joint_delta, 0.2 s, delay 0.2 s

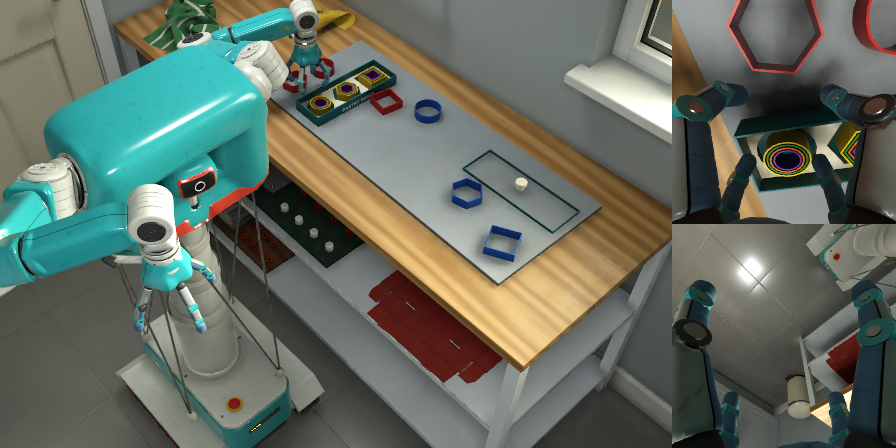R joints 108 66 -71 96 -64 105 148, 431 -241 387, 0 0 -100, 0 100 0, 126, tips 0 -73 123, 72 0 123, 0 72 123, -72 0 123. L joints -67 7 75 122 -110 101 59, -172 558 76, 1 0 -100, -52 85 0, 78, tips 0 46 123, 46 0 123, 0 -46 123, -46 0 123. Torso joints 416. Base. Camera 1206 -560 1459, -50 44 -75, 67 74 -2

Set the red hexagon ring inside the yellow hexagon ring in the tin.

Rt500500500 L504489541388483495333501t500500500i501500500m500499500r499500500
